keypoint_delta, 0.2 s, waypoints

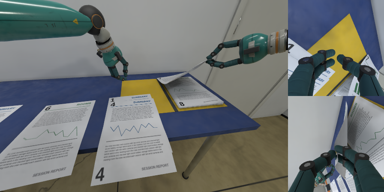R 284 105 420, -58 45 68, 30 89 -33, 0, tips 0 -9 147, 12 5 148, -12 5 148. L -100 193 451, 24 90 36, 48 -43 77, 3, tips 0 11 145, 12 -10 147, -12 -10 147. Base. Head 0 35. Camera 1036, 0 57 82, 100 0 0

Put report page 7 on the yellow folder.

R520533481502513496507519490t500506498i500494498m500495498 L500500500502498504498502497t500500500i500500500m500500500 B500500500
